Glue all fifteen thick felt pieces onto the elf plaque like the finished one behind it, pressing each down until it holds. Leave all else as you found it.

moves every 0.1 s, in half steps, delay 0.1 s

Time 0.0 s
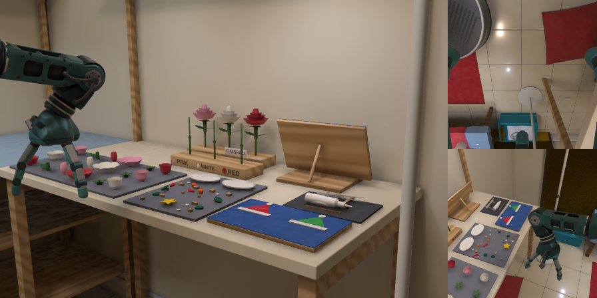C512 R410572495500600500594500535148t500416653i573542653m427542653e381492458

hold
R504504504505500494500
R511510511514500485500
R509510509522500478500
R502504500527500473500
R491488491529498471500
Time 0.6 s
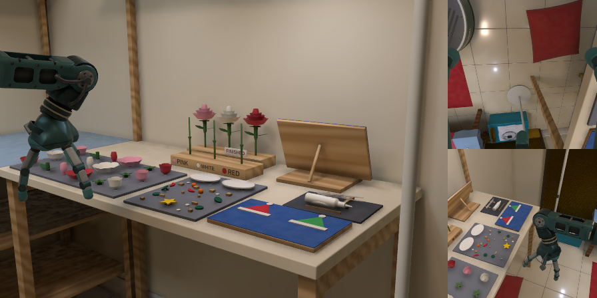C512 R412573496514598513593483533148t500416653i573542653m427542653e373502450

R486472484529496469500
R488446485536486463500
R495420485541474458500
R506396484539464452500
R514382479534458447500
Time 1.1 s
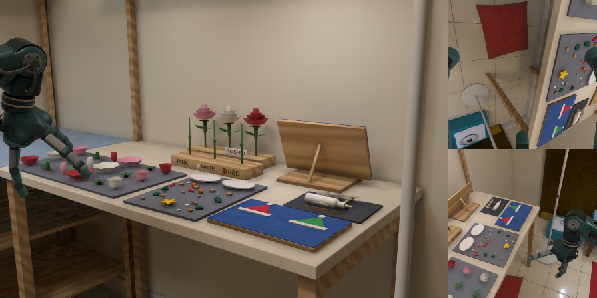C512 R411557493538580547574443535148t500416653i573542653m427542653e353514430

R523380470526454444500
R530384459518450442500
R542392446504448438500
R549404435492450439500
R552420421478450441500
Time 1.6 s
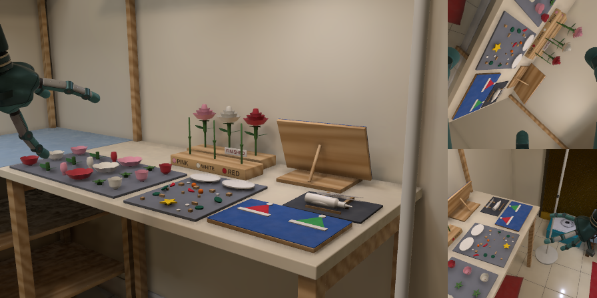C512 R420525480543550575511415551148t500416653i573542653m427542653e347516422

R553438411467450446500
R552458403457450453500
R548474400450450461500
R540486404445448470500
R533496409442446478500
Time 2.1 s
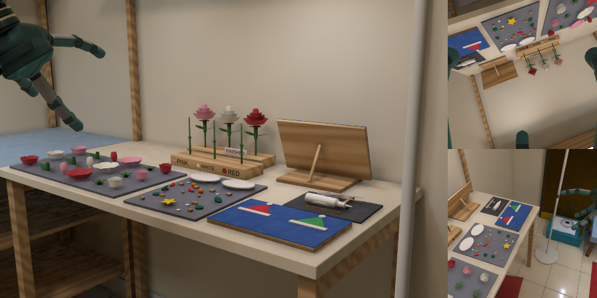C512 R431518458531564570459442571148t500416653i573542653m427542653e358515421

R526504418441446486500
R521508430441444490500
R514510443443442492500
R509510455444440492500
R505510466446440496500
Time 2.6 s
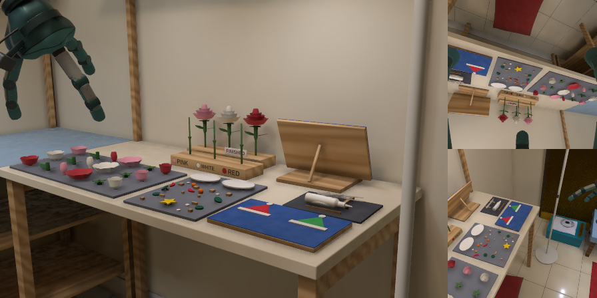C512 R435520439509593536418486555148t500416653i573542653m427542653e369511421

R504506478450440501500
R503504488457448504500
R502502496467460505500
R500502498479476504500
R500500500492490503500
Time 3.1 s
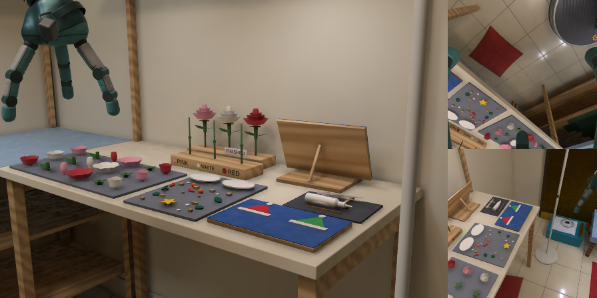C512 R436521436498600509403495526148t500416653i573542653m427542653e374509425

hold
hold
hold
B506500502
B516500506
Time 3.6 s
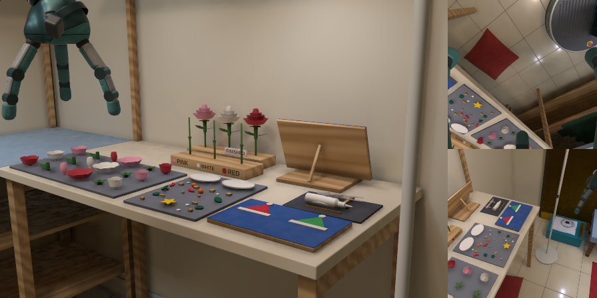C512 R436521436497600509403495525148t500416653i573542653m427542653e374508425

B527500511
B537501515
B547501519
B555501521
B562501524
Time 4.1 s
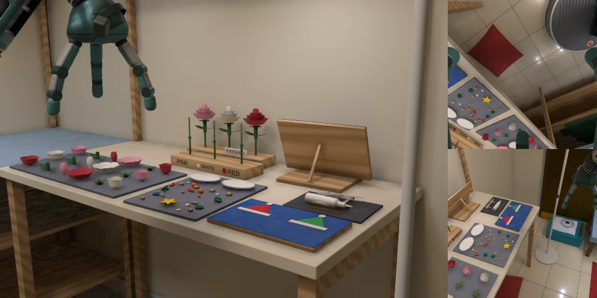C512 R456521452496600508402495519148t500416653i573542653m427542653e392508435

R500500502 B567502528
B570502528
B571502527
B571502526
B569502526
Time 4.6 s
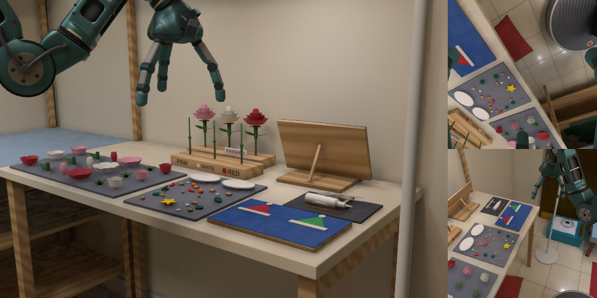C512 R484522480495600508401495509148t500416653i573542653m427542653e422508457

B566502525
B561501523
B554501520
B546501518
R497498497 B537501516
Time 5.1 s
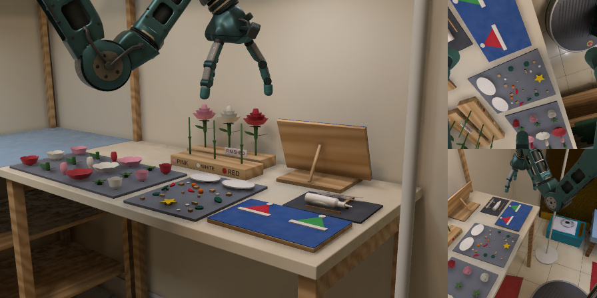C512 R505522504494600507400494501148t500416653i573542653m427542653e446508476

B527501510
B517500505
hold
hold
hold
